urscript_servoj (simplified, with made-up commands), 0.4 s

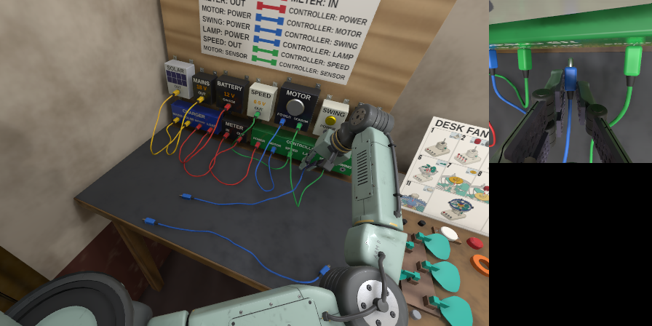R joints 63 90 -69 73 103 -91 17, 821 -190 57, 24 37 -89, -1 -92 -39, 12. Torso joints 582. Base. Camera 252 -152 523, 70 22 -68, 36 -93 8
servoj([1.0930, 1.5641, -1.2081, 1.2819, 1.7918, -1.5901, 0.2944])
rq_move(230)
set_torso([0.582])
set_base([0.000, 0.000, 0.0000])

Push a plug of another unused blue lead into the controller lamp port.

servoj([1.0751, 1.5641, -1.2052, 1.2539, 1.7848, -1.5853, 0.2712])
rq_move(255)
